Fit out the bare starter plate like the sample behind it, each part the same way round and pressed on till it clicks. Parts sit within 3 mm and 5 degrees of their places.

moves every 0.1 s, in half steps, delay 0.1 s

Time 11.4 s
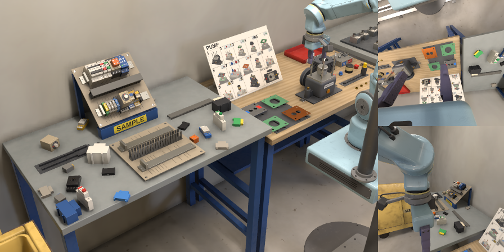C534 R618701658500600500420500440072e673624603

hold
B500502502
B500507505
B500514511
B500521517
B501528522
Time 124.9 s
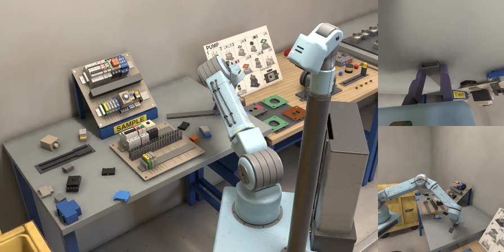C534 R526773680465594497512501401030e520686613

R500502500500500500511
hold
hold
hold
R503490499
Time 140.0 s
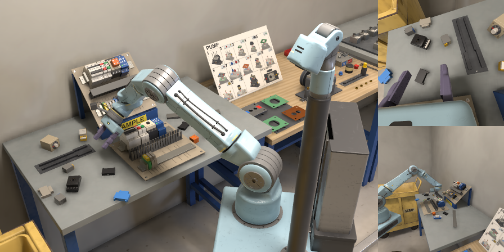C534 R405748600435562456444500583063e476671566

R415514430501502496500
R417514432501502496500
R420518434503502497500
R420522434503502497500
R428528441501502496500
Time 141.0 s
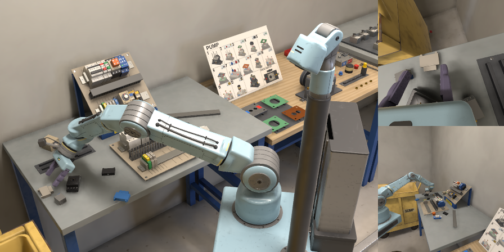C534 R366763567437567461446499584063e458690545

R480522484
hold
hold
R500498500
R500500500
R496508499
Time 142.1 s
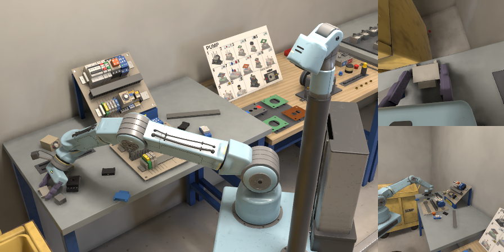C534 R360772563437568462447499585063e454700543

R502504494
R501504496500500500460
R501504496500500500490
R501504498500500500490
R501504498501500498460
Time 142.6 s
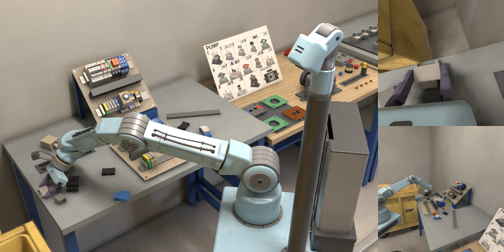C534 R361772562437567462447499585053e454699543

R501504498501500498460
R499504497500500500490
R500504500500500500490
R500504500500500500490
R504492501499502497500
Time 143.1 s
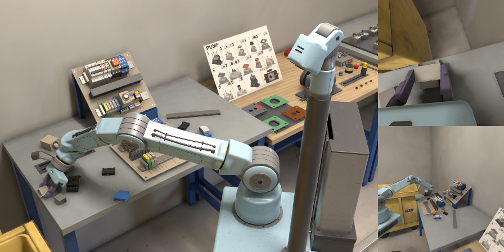C534 R361772562437567462447499585050e454699542

R512472502493506495500
R524454505488512491500
R537450510482518487500
R543458510478524485500
R547464511476526484500
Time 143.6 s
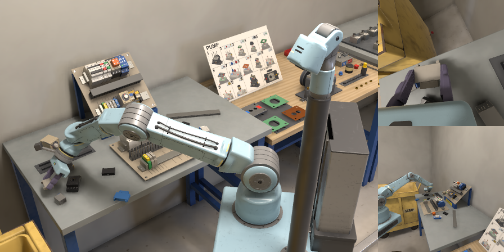C534 R367763563438568461457512590050e457690542

R547468511476524484500
R547472511476524484500
R545476511477526483500
R546480509477526483500
R547484511477526483500e520466499
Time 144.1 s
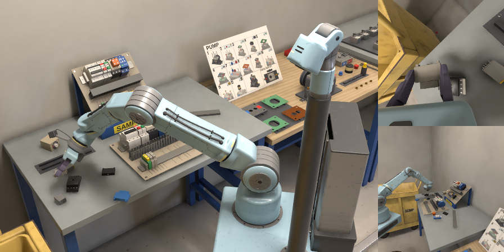C534 R379755567439569462484537592050e463676542

R545488511478524485500
R545490511478524485500
R547492511476526484500
R547492511477526483500
R545492511479524483500
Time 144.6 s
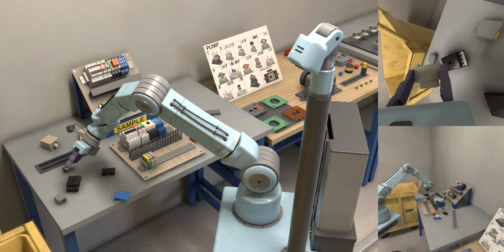C534 R392752570439570461513556582050e469667544

R545492511478524485500
R547492511476526484500
R547492511477526483500
R545492511479526483500
R545494511479526483500
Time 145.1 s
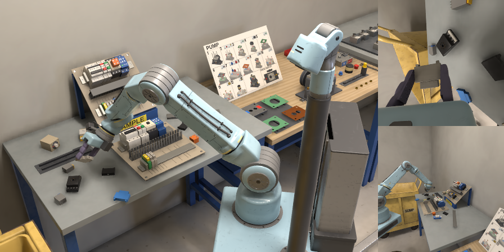C534 R405750573441570461540568562050e475660546

R547492511479526483500
R547492511478526485500
R545492511478526485500
R547492511479526483500
R545492511479526483500
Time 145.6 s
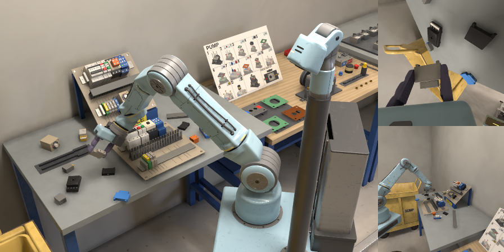C534 R417748576441571461563570534050e482654548

R545492511479526483500
R545492511478526485500e518484503
R548492509478526485500
R545494511479526483500
R546492513479526483500
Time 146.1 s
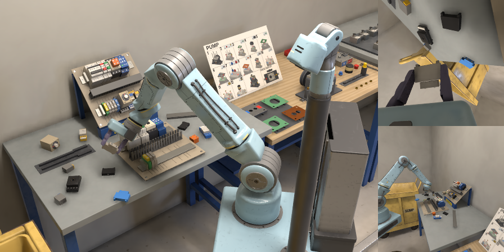C534 R430745579442572461578563502050e488650550

R547492511479526483500
R545492511479526483500
R545492511479526483500
R545492511478526485500
R545492511480526486500
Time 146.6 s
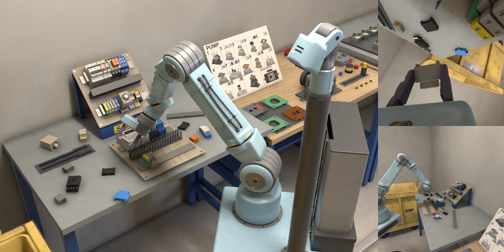C534 R443743583444573461583547470050e494645552

R547494511479528483500
R547496511479528483500
R547500511479528483500
R545506511480526484500
R545518511480526484500
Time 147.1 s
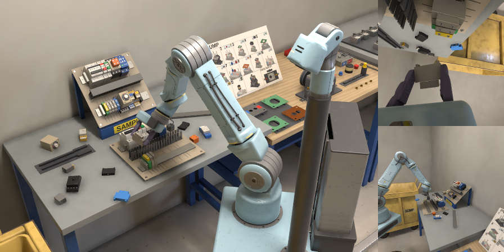C534 R455743586445574461576526441050e500642554

R545532511480526484500
R543550512480526484500
R539566510482524487500e472538541
R529572507485520490500e465546542
R513564501492512493500
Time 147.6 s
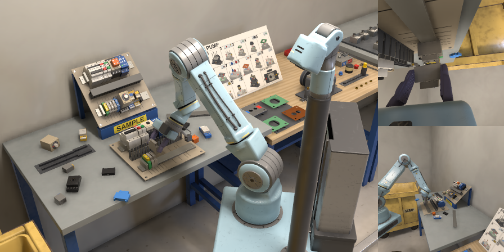C534 R467755589446574461562504421050e497647562

R505544498497506497500
R501520498
R500504500500500500500
hold
hold
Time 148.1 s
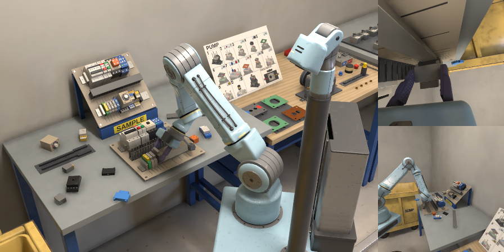C534 R468763589446575461559500419050e492654567

R494506498
R491512496500502500500
R493514497
R496512499
R498514499
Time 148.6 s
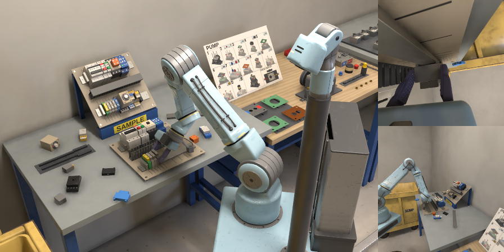C534 R467765588446575462558500419050e491655568

R496518499
R494528498
R491536495
R489538494500500496500
R491534496
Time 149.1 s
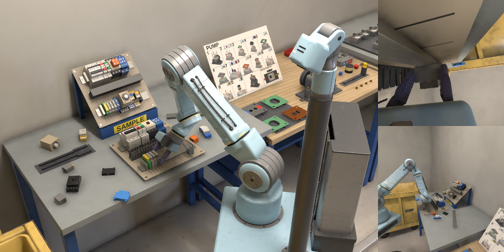C534 R467767588443573462558503419050e490657569

R494518498
R499502502
R501500503
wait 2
R499496502
hold
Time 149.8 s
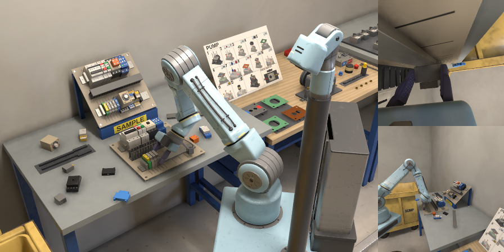C534 R467767588445574462558502419050e491656569

hold
R501494503497500497511
hold
hold
hold
R503488503
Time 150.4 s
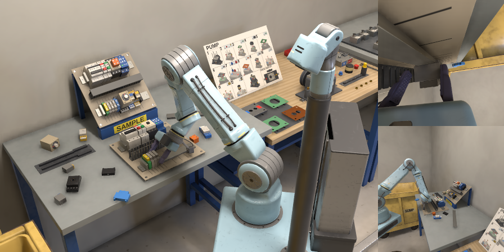C534 R467766588446575462558500419062e491656568

R513468505
R518450504
R513444501503496499500
R503452493503492499500
R493466485503492499500
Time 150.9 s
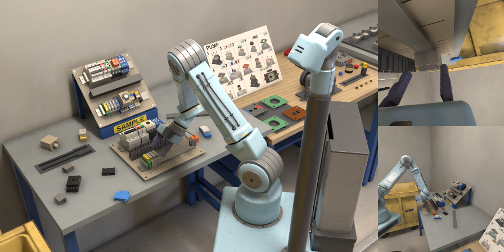C534 R470757589447575462559501419062e497649564

R480476469505488498500e498482459
R467476451508478495500
R458480435509470493500
R454492429509468493500
R450504423509466493500
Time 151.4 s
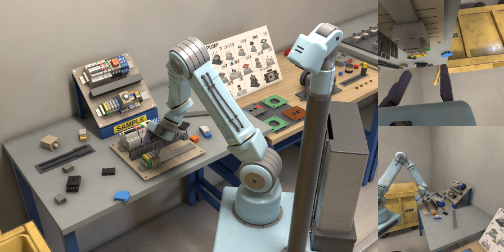C534 R463749578456579458572503430062e498643552

R450512423508464495500
R450520423507464494500
R450528423504464495500
R453538431501466496500
R462552441501472496500
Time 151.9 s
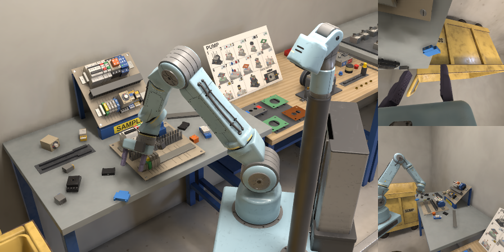C534 R450753557476585452591502458062e490645540

R470558455501478498500
R478552468500484500500
R488538481500490500500
R495516492
hold
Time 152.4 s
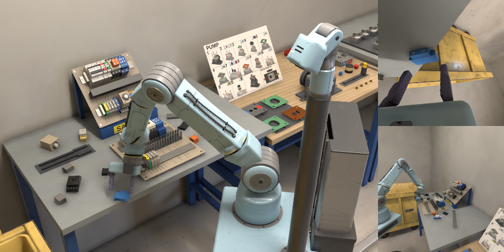C534 R442766546488585449597500477062e478655536

hold
hold
R500510500
R500522500
R500528500e481522499
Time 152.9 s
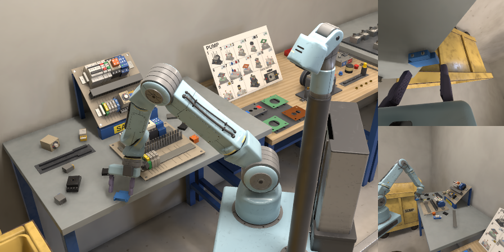C534 R442768545487585449597501477062e478655536

R499528502
R497518501
R495506502
hold
hold
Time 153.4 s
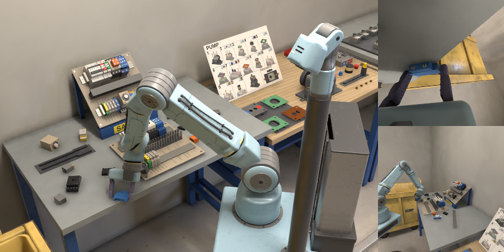C534 R442772546487585449597501477061e474659537

R498502499499500497460
R498502499499500497460
R500502500501500498460
R505502498501500498460
R503502499499500497490
